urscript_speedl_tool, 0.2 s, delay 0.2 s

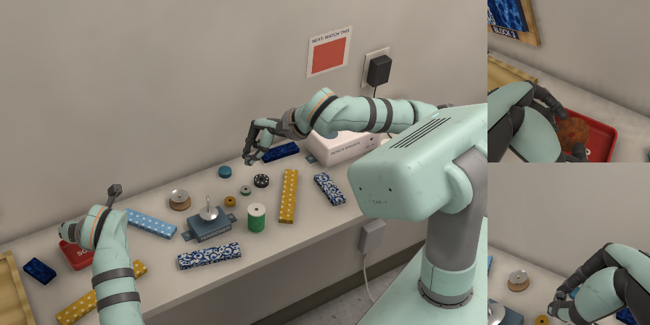R 10 822 909, -49 83 -28, -49 0 87, 4, tips 13 24 105, 14 45 106, 5 36 59. L -312 922 785, 13 80 58, 99 -12 -5, 21, tips 13 -15 91, 14 -62 92, 5 -37 58. Camera 974, 0 68 73, 100 0 0

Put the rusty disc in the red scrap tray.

speedl(in_tool([0.000, 0.000, 0.000, 0.00, 0.00, 0.00]), a=5) # right
rq_move(255) # right
set_thumb([0.000, 0.000, 0.000]) # right
set_index([0.000, 0.000, 0.000]) # right
set_middle([0.000, 0.000, 0.000]) # right
speedl(in_tool([-0.005, 0.001, 0.004, 0.00, 0.00, -0.03]), a=5) # left
rq_move(199) # left
set_thumb([0.000, 0.000, 0.000]) # left
set_index([0.000, 0.000, 0.000]) # left
set_middle([0.000, 0.000, 0.000]) # left
